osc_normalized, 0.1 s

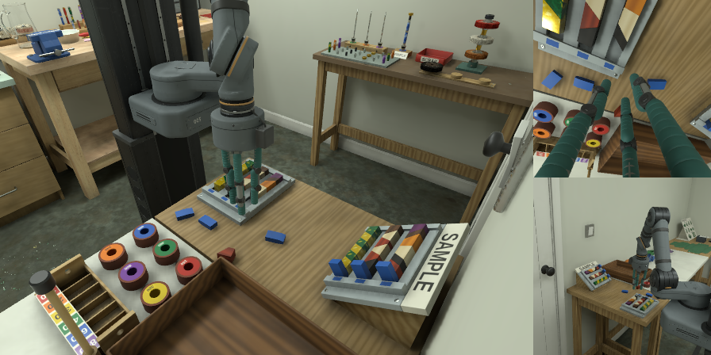R 437 -144 69, 8 -9 -99, 39 92 -5, 38. Base. Camera 829 -522 531, -52 61 -59, 76 64 -1

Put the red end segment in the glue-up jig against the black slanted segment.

[0.043, -0.075, -0.007, 0.002, -0.005, 0.271, 0.41, 0.000, 0.000, 0.000]
